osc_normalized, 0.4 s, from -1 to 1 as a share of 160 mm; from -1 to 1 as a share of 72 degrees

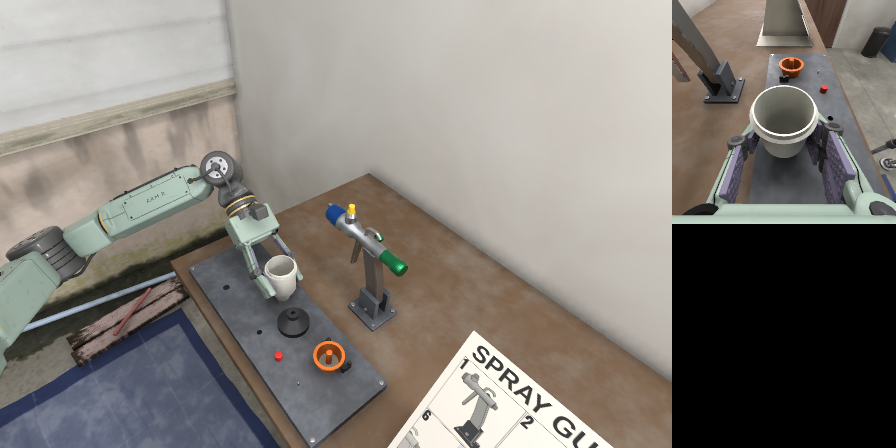R 686 60 884, 7 -82 -57, -100 -8 0, 53. Base. Camera 479 -380 1466, 45 60 -67, 83 -56 5

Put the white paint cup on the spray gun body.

[0.001, 0.001, 0.171, 0.000, 0.000, 0.000, 0.20, 0.000, 0.000, 0.000]
